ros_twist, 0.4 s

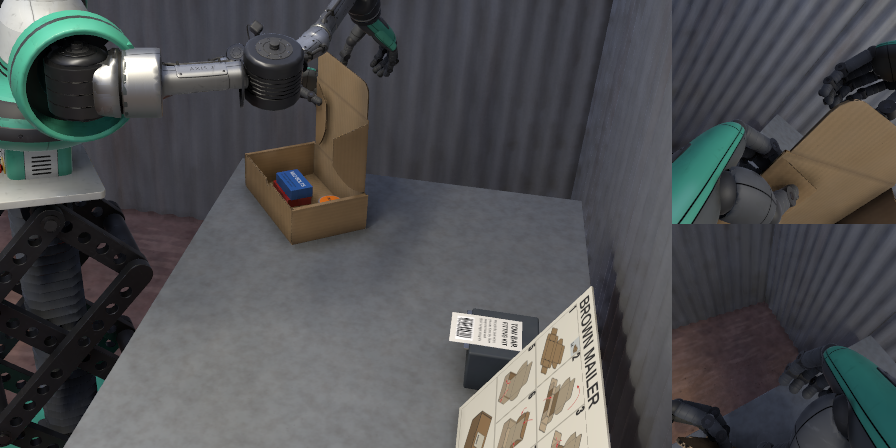R 635 10 1073, -21 34 -92, 98 3 -21, 60, tips 15 10 124, 21 85 125, 4 84 126, -13 85 121, -27 87 109. L 573 58 979, 5 -96 -26, -100 -5 0, 2, tips 16 -41 122, 23 -58 125, 4 -59 124, -12 -60 122, -26 -60 109. Base. Camera -170 -1472 1727, 39 75 -53, 90 -44 4

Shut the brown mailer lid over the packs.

right_twist: {linear: {x: -0.126, y: -0.017, z: -0.023}, angular: {x: 0.00, y: 0.00, z: -0.06}}
right_gripper: {position: 0.060}
right_thumb: {thumb_x: 0.000, thumb_y: 0.000, thumb_z: 0.000}
right_index: {index_x: 0.000, index_y: 0.000, index_z: 0.000}
right_middle: {middle_x: 0.000, middle_y: 0.000, middle_z: 0.000}
right_ring: {ring_x: 0.000, ring_y: 0.000, ring_z: 0.000}
right_little: {little_x: 0.000, little_y: 0.000, little_z: 0.000}
left_twist: {linear: {x: -0.001, y: -0.003, z: -0.011}, angular: {x: 0.02, y: 0.00, z: 0.18}}
left_gripper: {position: 0.000}
left_thumb: {thumb_x: 0.000, thumb_y: 0.000, thumb_z: 0.000}
left_index: {index_x: 0.000, index_y: 0.000, index_z: 0.000}
left_middle: {middle_x: 0.000, middle_y: 0.000, middle_z: 0.000}
left_ring: {ring_x: 0.000, ring_y: 0.000, ring_z: 0.000}
left_little: {little_x: 0.002, little_y: 0.003, little_z: -0.002}
cmd_vel: {linear: {x: 0.000, y: 0.000}, angular: {z: 0.000}}
